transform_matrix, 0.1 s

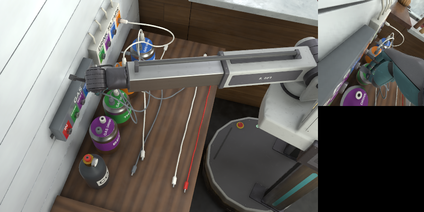R 711 444 1062, 15 21 -97, 28 -94 -17, 6, tips 13 36 121, 24 59 122, 6 53 123, -8 29 70, -16 30 60. Base. Camera 150 905 2155, 26 -42 -87, -85 -53 0
matrix: 0.948 0.284 0.147 0.711 0.250 -0.945 0.213 0.444 0.199 -0.165 -0.966 1.062; gripper: 0.006; thumb: 0.013 0.036 0.121; index: 0.024 0.059 0.122; middle: 0.006 0.053 0.123; ring: -0.008 0.029 0.070; little: -0.016 0.030 0.060
base: 0.000 0.000 0.000

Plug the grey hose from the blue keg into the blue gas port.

matrix: 0.948 0.283 0.147 0.713 0.249 -0.945 0.213 0.444 0.199 -0.165 -0.966 1.063; gripper: 0.000; thumb: 0.022 0.080 0.091; index: 0.019 0.035 0.112; middle: 0.003 0.028 0.107; ring: -0.008 0.028 0.066; little: -0.016 0.030 0.058
